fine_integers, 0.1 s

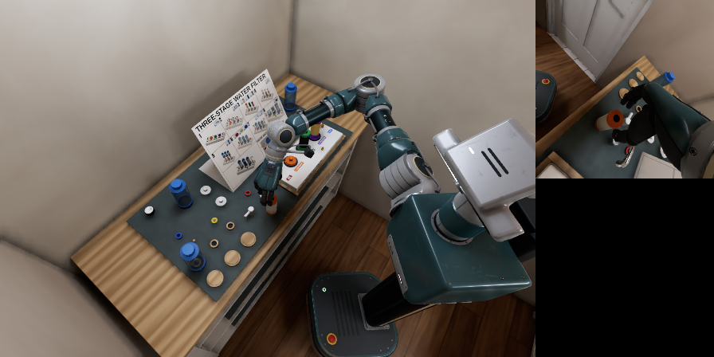R 395 -282 130, 1 0 -100, 42 91 1, 52, tips 15 13 124, 24 80 125, 6 80 125, -10 40 66, -22 39 59. Base. Camera 429 215 954, -2 -57 -82, -100 5 0
39454,-28240,12950,6744,30610,104,5197,1477,1312,12443,2385,7997,12538,646,8021,12532,-980,4037,6590,-2155,3926,5945,0,0,0

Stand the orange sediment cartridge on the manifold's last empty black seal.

39310,-28232,11941,6747,30617,98,5189,1481,1290,12443,2383,7983,12539,674,7997,12531,-982,4040,6605,-2131,3927,5948,-9,-13,1
